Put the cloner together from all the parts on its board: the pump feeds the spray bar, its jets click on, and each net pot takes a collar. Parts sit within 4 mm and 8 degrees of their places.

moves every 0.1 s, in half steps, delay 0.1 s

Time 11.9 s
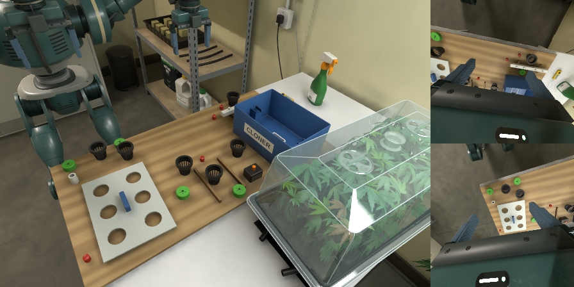C544 R399580408500600500585500553110e325539400 L482599472501600500585499552110e458556542

hold
L493504502
L479510507
L459520513
L435530520
L419538524
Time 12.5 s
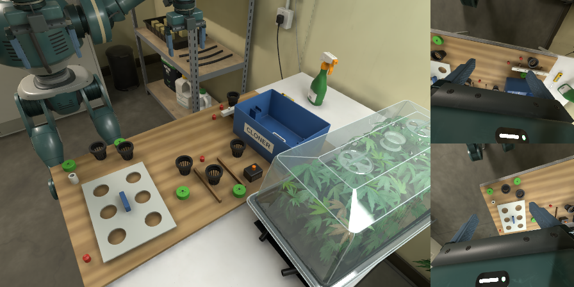C544 R399580408500600500585500553110e325539400 L474603475501600500585499552110e458562547

L415540526e505572532
L416540525500502503500e496548530
L417538526e484514533
L429532525500500503500
L448524520
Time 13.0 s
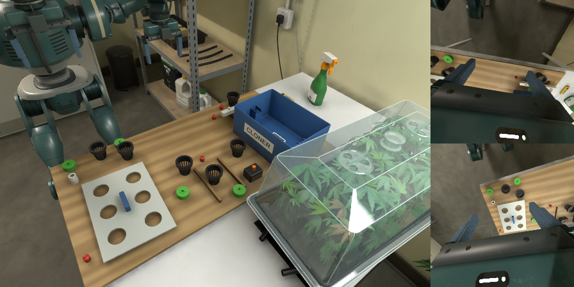C544 R399580408500600500585500553110e325539400 L455613481501600500586499552110e457572554

L471514510
L489506504
hold
hold
hold
B501502500
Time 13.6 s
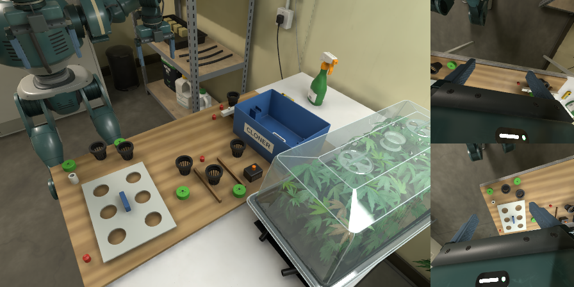C544 R399580408500600500585500553110e325539400 L450615483500600500585500552110e454569557

B502504500
B503507500
L500500500 B504511500
B505514500
B507517500
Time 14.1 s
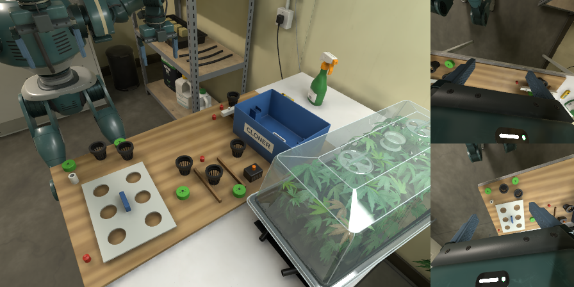C544 R403580409500600500585500552110e328539401 L453615483500600500585500552110e457569558

B508520500
B509523500
B510525501
B511527501
B512529500
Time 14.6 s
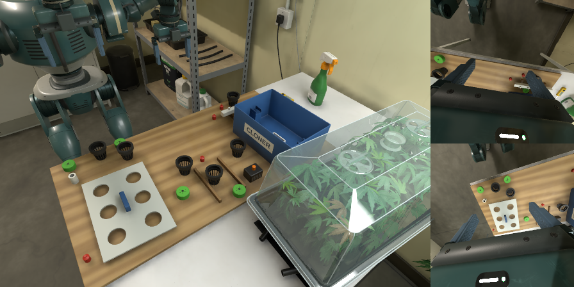C544 R417580412500600500585500553110e343539403 L467615486500600500585500552110e471569560

B513532500
B514534500
B514536500
B514537500
B515538501
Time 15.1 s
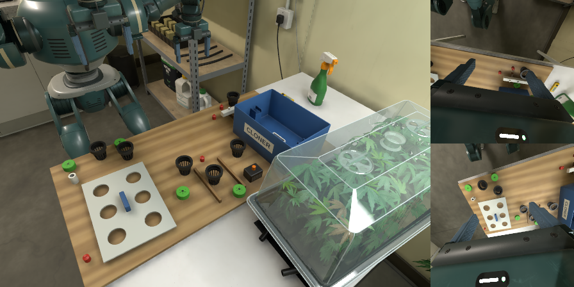C544 R434580414500600500585500553110e358539406 L484615489500600500585500552110e486569563

B516539501
B516540501
B516540500
B516540500
B517541500
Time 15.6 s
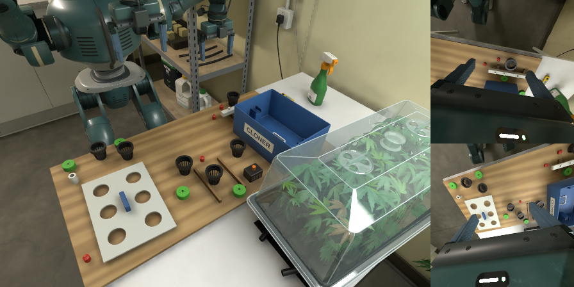C544 R456580418500600500585500553110e380539410 L506615493500600500585500552110e508569567

B517541500
B516540501
B515539501
B515538500
B515537500
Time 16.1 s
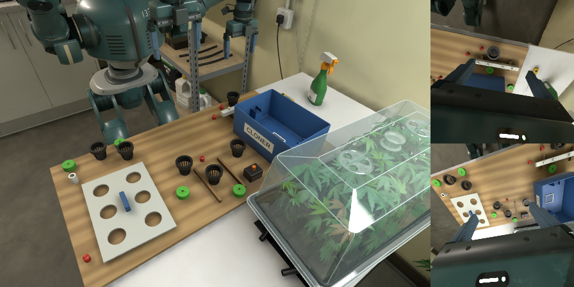C544 R481580423500600500585500553110e407539414 L531615497500600500585500553110e535569572

B515536500
B514534501
B513532500
B512529500
B511527500
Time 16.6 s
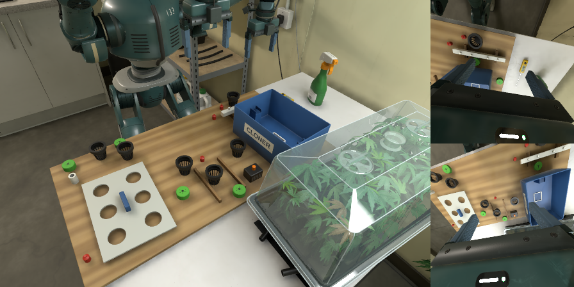C544 R500580426500600500585500553110e426539418 L550615501500600500585500553110e554569575

B510525501
B509523500
B508520500
B506517500
B505514500
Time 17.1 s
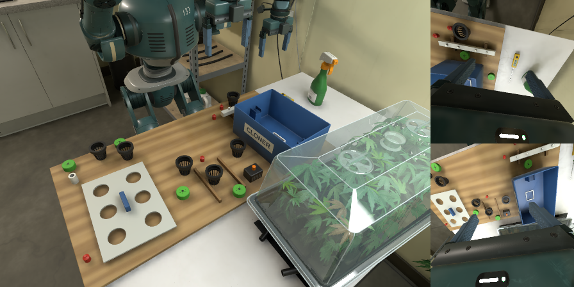C544 R511580428500600500585500553110e437539419 L561615503500600500585500553110e564569577

B504511500
B503508500
B502504500
hold
hold
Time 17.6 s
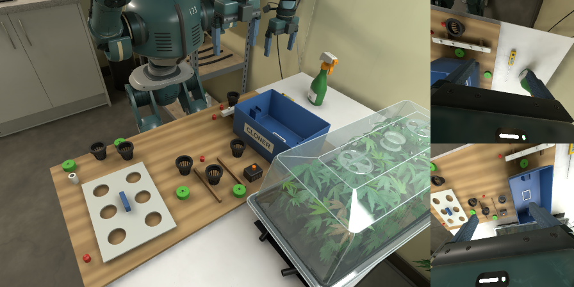C544 R516580429500600500585500553110e442539420 L566615504500600500585500553110e570569578

hold
hold
R487504494 L496492492
R473510489500502500500 L491484482e518506478
R460514483500504500500 L486478473e513478472
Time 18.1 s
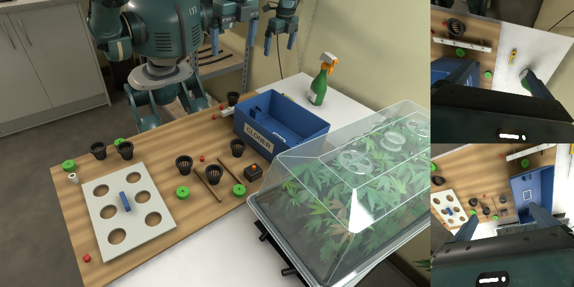C544 R513581428500600500585500553110e439539419 L565614502500600500585500553110e572571576

R453516482500504500500 L482474468e498438470
R449514480500504500500 L482470465e489422468
R439518477500504500500 L480464458
R424526470500506500500 L474456449
R411530464502508501500e410514471 L473458450
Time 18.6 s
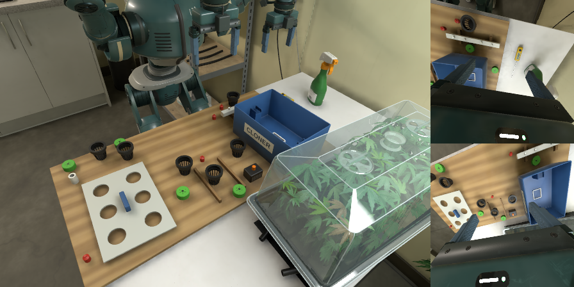C544 R500585423501600499587500550110e428540414 L560606493500600500585500552110e570556569

R408530462502508501500e408518477 L480470461
R408530465500506500500e406522483 L489484478
R408530465499506502500
R408528465499508502500
R409530463500508500500
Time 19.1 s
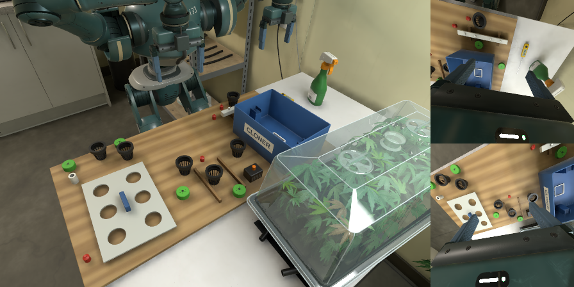C544 R473594412500600500590500543110e399547407 L556601486500600500585500552110e567543560

R408530462500506500500e408540503
R406530463502506501500e412540511
R408530465500508503500e416544515 L500500500
R409530463499508502500e418550519
R411530464499508502500e422550524
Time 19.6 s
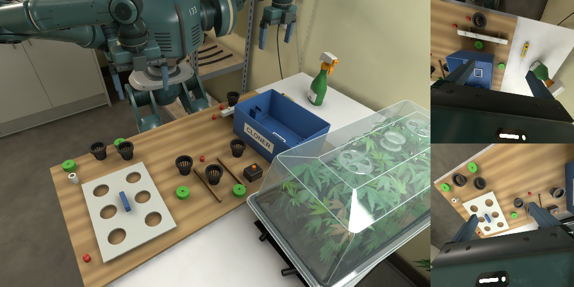C544 R451602403500600500593500537110e379557409 L556601486500600500585500552110e567544560

R412530465500506500500
R427524470500506500500
R446516477
R472508487
R488504496
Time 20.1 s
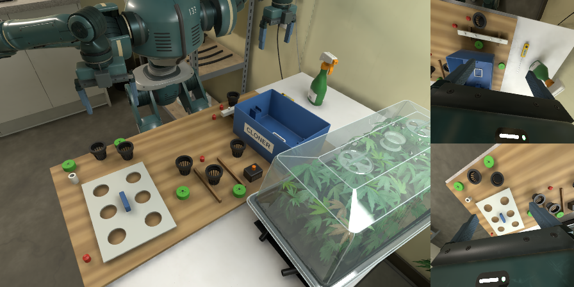C544 R432608396501600500594499533110e361570416 L556601486500600500585500552110e567543560

hold
hold
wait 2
L503500497498500499500
L508500493494502498500
L513500490490506497500e498506512
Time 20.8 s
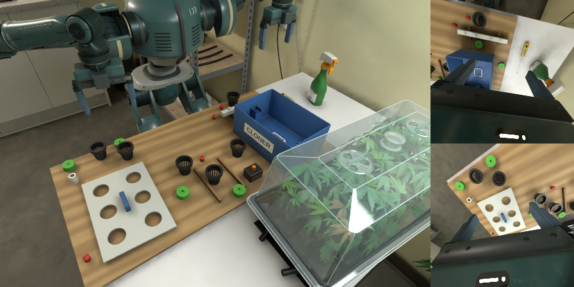C544 R432608396500600500594500533110e361570416 L557601486501600499585500552110e567543560

L518500487485510496500e496506517
L523498480481512492500e497510520
L527496476475514490500e498516524
L533494472472518487500e499520527
L538490469470522483500e499522527
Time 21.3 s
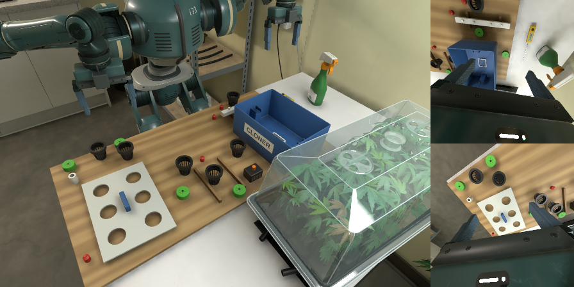C544 R432608396500600500594500533110e361570416 L564600480507598479591503541110e566547566

L540486466468526479500e500526528
L541480461465528477500e499530530
L541474459461532471500e501536531
L541468456459536465500e500538528
L539460454459538459500e503542528
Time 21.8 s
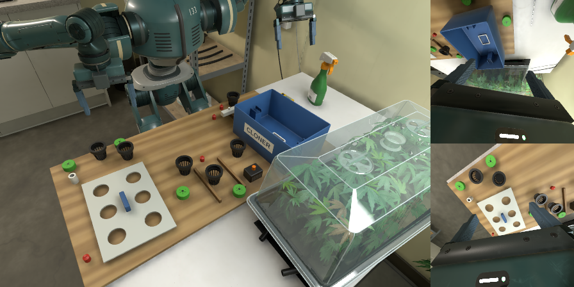C544 R432608396500600500594500533110e361571416 L574595471516585449598492518110e566554573

L535454454458538453500e504546524
L529446451456538449500e508550519
L523436449455538444500e512554514
L519426451452536441500e515558507
L512420453451532440500e518560499
